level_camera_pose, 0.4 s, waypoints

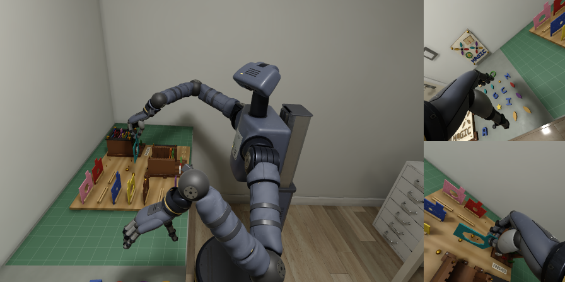R -339 551 1054, -7 100 3, -100 -6 -6, 0, tips 15 39 124, 24 52 125, 6 53 125, -10 41 57, -22 41 51. L -121 538 442, 0 100 0, 100 0 4, 96, tips 15 12 123, 21 -106 124, 4 -106 125, -13 -107 122, -28 -104 102. Base. Camera 784, 3 46 89, 100 -7 0
R415638513493600503400494494000t500500500i500500500m500500500r500500500l500500500 L470635361500600500600500504096t500500500i500500500m500500500r500500500l500500500 B500500500

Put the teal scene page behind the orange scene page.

R434630521495600499400495495000t502516494i498492497m500493497
